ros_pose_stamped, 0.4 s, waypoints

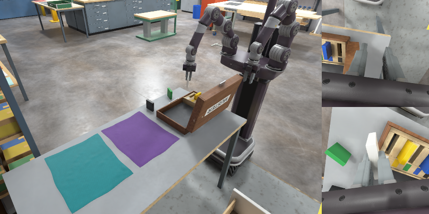R 433 -274 178, -2 -2 -100, -55 83 0, 15. L 287 117 259, 0 1 -100, 0 100 1, 32. Base. Camera 1581 612 893, -57 -59 -57, -73 69 1
right_pose: {position: {x: 0.4333, y: -0.2738, z: 0.1777}, orientation: {x: 0.289, y: -0.957, z: 0.005, w: 0.011}}
right_gripper: {position: 0.0149}
left_pose: {position: {x: 0.2866, y: 0.1168, z: 0.2595}, orientation: {x: -0.001, y: -1.000, z: -0.003, w: 0.001}}
left_gripper: {position: 0.0319}
base: {forward: 0.0000, left: 0.0000, turn_left: 0.000}

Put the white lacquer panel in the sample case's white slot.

right_pose: {position: {x: 0.4353, y: -0.2331, z: 0.1683}, orientation: {x: 0.068, y: -0.996, z: 0.003, w: 0.064}}
right_gripper: {position: 0.0000}
left_pose: {position: {x: 0.2864, y: 0.1171, z: 0.2595}, orientation: {x: -0.001, y: -1.000, z: -0.003, w: 0.001}}
